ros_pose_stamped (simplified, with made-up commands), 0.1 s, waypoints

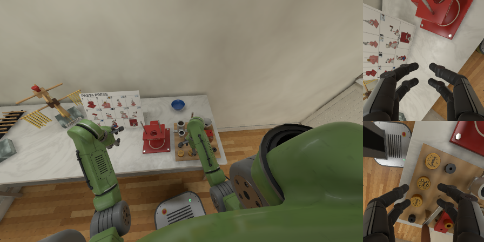R 382 -200 110, 0 0 -100, 99 11 0, 58, tips 18 -37 146, 18 37 147, -18 37 147, -18 -37 147. L 522 213 261, 45 2 -89, -89 -10 -45, 21, tips 18 19 147, 18 -18 146, -18 -18 146, -18 18 146. Base. Camera 101 -25 842, 56 -20 -81, -34 -94 0
right_pose: {position: {x: 0.3818, y: -0.2000, z: 0.1102}, orientation: {x: 0.666, y: 0.746, z: -0.001, w: 0.000}}
right_gripper: {position: 0.0577}
right_thumb: {thumb_x: 0.0184, thumb_y: -0.0370, thumb_z: 0.1465}
right_index: {index_x: 0.0184, index_y: 0.0367, index_z: 0.1467}
right_middle: {middle_x: -0.0184, middle_y: 0.0367, middle_z: 0.1467}
right_ring: {ring_x: -0.0184, ring_y: -0.0368, ring_z: 0.1469}
left_pose: {position: {x: 0.5225, y: 0.2133, z: 0.2611}, orientation: {x: -0.721, y: 0.653, z: -0.165, w: 0.160}}
left_gripper: {position: 0.0206}
left_thumb: {thumb_x: 0.0184, thumb_y: 0.0186, thumb_z: 0.1468}
left_index: {index_x: 0.0184, index_y: -0.0180, index_z: 0.1463}
left_middle: {middle_x: -0.0184, middle_y: -0.0181, middle_z: 0.1463}
left_ring: {ring_x: -0.0184, ring_y: 0.0181, ring_z: 0.1463}
base: {forward: 0.0000, left: 0.0000, turn_left: 0.000}

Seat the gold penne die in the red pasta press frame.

right_pose: {position: {x: 0.3815, y: -0.2001, z: 0.1028}, orientation: {x: 0.666, y: 0.746, z: -0.001, w: 0.000}}
right_gripper: {position: 0.0573}
right_thumb: {thumb_x: 0.0184, thumb_y: -0.0363, thumb_z: 0.1466}
right_index: {index_x: 0.0184, index_y: 0.0374, index_z: 0.1469}
right_middle: {middle_x: -0.0184, middle_y: 0.0374, middle_z: 0.1469}
right_ring: {ring_x: -0.0184, ring_y: -0.0372, ring_z: 0.1469}
left_pose: {position: {x: 0.5224, y: 0.2129, z: 0.2608}, orientation: {x: -0.723, y: 0.652, z: -0.165, w: 0.156}}
left_gripper: {position: 0.0204}
left_thumb: {thumb_x: 0.0184, thumb_y: 0.0190, thumb_z: 0.1469}
left_index: {index_x: 0.0184, index_y: -0.0186, index_z: 0.1458}
left_middle: {middle_x: -0.0184, middle_y: -0.0186, middle_z: 0.1458}
left_ring: {ring_x: -0.0184, ring_y: 0.0185, ring_z: 0.1457}
base: {forward: 0.0009, left: -0.0003, turn_left: -0.001}
